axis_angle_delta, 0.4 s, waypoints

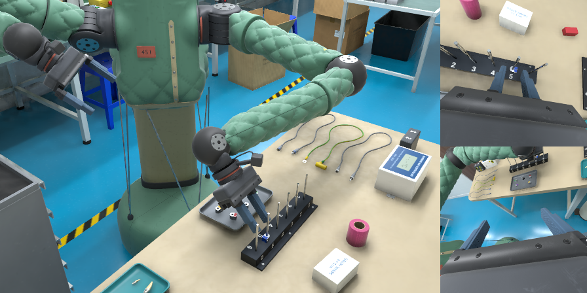R 621 -149 276, 16 77 -61, 86 -41 -29, 110. L 911 206 67, 47 48 -74, 71 -70 0, 32. Camera 1621 18 751, -83 11 -55, 13 99 0

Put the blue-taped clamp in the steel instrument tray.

right position: 0.0 0.0 0.0; rotation: -0.03 0.72 0.69 0.1
left position: 1.5 1.4 -2.4; rotation: -0.86 -0.49 -0.12 0.1
